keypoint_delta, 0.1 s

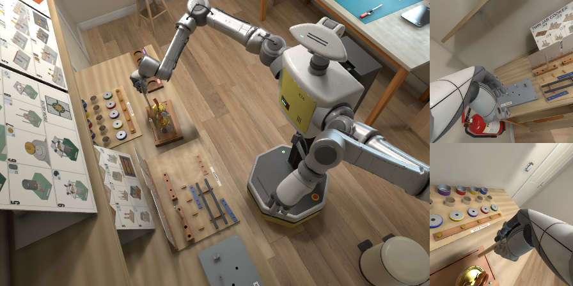R -457 1031 959, 0 100 -1, -81 1 58, 3, tips 17 39 134, 26 59 135, 7 56 134, -11 46 60. L 130 806 274, 0 100 0, 76 0 65, 35, tips 14 -25 134, 26 -77 136, 7 -77 135, -11 -43 71. Base. Camera 2061, -7 85 52, 100 8 0

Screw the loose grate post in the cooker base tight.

R499498497489501500510501506t499512496i498492497m499495498r500500500 L500500499496500498503500504t499500500i500501500r500500500 B500500500
